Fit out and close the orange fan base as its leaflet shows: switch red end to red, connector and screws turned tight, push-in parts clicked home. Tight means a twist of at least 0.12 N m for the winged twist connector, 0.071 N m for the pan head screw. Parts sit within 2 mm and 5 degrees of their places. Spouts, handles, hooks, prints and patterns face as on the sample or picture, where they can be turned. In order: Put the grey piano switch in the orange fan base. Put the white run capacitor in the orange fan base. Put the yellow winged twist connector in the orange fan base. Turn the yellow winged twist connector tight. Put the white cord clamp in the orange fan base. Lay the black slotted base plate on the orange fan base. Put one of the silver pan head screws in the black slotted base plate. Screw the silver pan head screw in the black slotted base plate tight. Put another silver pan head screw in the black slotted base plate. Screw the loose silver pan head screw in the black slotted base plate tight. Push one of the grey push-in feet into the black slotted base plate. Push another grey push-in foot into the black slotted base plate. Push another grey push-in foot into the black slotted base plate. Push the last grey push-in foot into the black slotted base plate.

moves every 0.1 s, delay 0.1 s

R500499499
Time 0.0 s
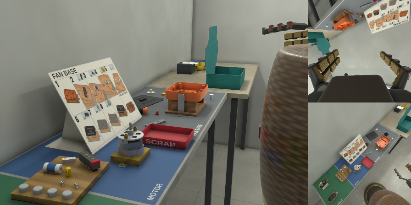C516 R592517494431520570428475436132e642398448

B501497500
B505490500
B510481500
B516472500
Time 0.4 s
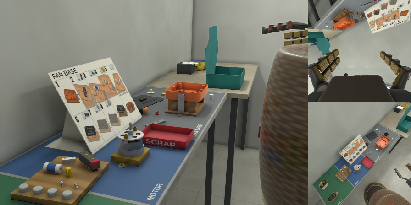C516 R592516497431520570428475436132e642398453

R499500503 B520463500
B524454499
B527448499
B530444500
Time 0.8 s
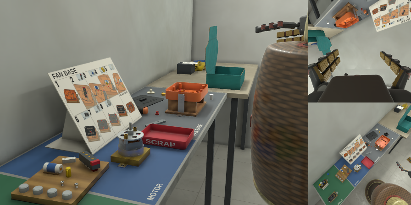C516 R593516518431520570427475436132e643398473

B532441500
B533439500
B532439499
B531441499
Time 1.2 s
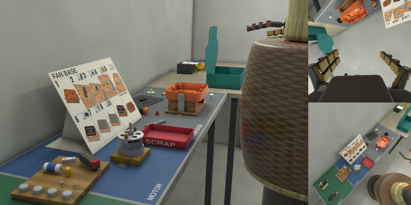C516 R594517548431520570428475436132e644398502

B529445500
B527450500
B523456500
B519464500
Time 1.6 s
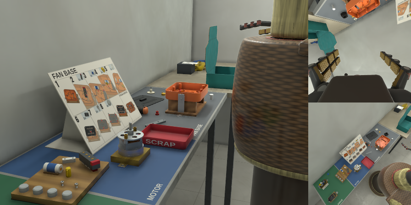C516 R594517572431520570428475436132e644398526

B514473500
B509482500
hold
hold
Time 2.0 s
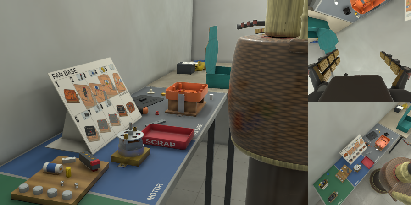C516 R595517582431520570428475436132e645398535

hold
hold
hold
hold
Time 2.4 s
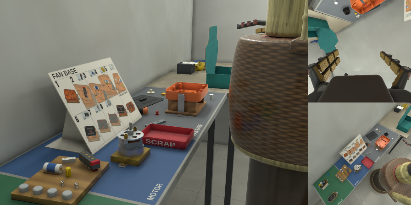C516 R595516581431520570428475436132e645398535

hold
hold
hold
R496499496500497497478
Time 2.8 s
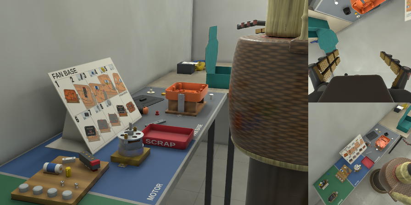C516 R595517581431520570428475436132e645398535

R492500495501494493500
R487501492501490490500
R483502490501488487500
R482502489500486486500
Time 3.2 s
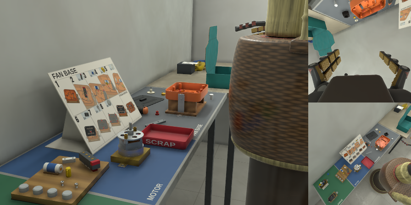C516 R590518578426529561434485427122e640393533

R482501488501486485500
R482501488501486485500
R482502488501486485500
R483502488501487486500
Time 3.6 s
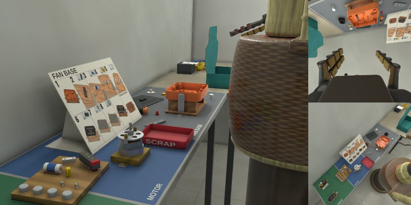C516 R583519574423544546448500414110e629385530

R483502487500487486500
R483501487500486485500
R483501487501486485500
R483502487501486486500
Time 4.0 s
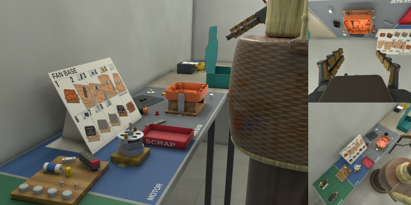C516 R575521568427560532467510406110e618377524

R484502487501486486500
R484502486501487486500
R484501486501487486500
R484501486501486486500
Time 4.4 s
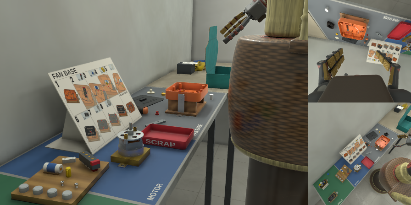C516 R568522563435574519489516402110e608372517

R484501486501486486500
R484502486501487486500
R484502486501487486500
R484502485501486486500
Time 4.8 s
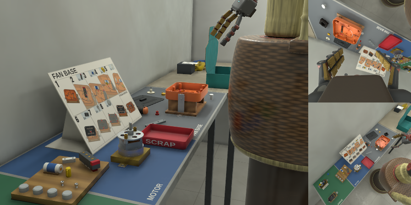C516 R561524558450586509513518402110e599367512

R485502485501486486500e482494490
R485502485500487486500e483496490
R485501485500487486500e482498492
R484501485501486486500e481498496
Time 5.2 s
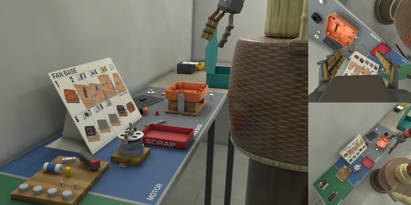C516 R555525552468595502535514407110e592365507

R484502486501486486500
R485502486501487486500e478498502
R485502485500487487500e479502498
R486501484500487487500e480504496
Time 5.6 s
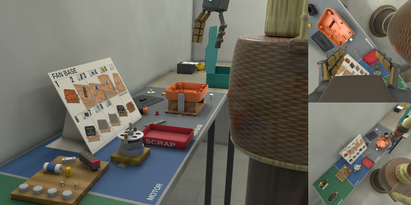C516 R548527546488599499555506417110e583364507

R485501483501487488500
R480503480501486493500
R474505475500486498500
R468506468500484500500
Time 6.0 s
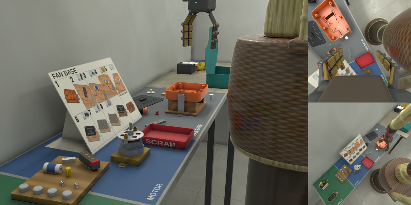C516 R539528538501600500571500430110e574366505

R463507462500482501500
R461507459499481501500
R461507458499482501500
R461507458499482501500
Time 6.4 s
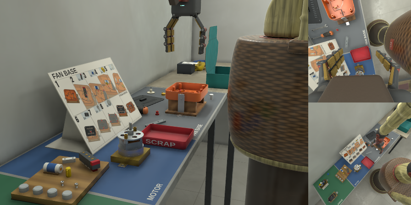C516 R523532521501600501587499451110e564368499

R463508457498482501500
R463508457498482501500
R464508457498482502500
R465507456498482502500
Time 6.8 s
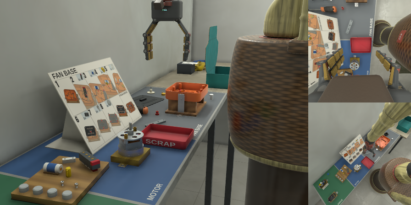C516 R507536503501600501597499476110e552372491

R466507456498482501500
R466508455499482501500
R466508455499483501500
R467507455498483501500
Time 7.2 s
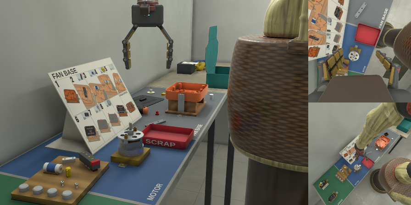C516 R493539483501600501600499503110e542377481

R467507456498483501500
R467507456498482501500
R466507456499482501500
R466507456499483501500
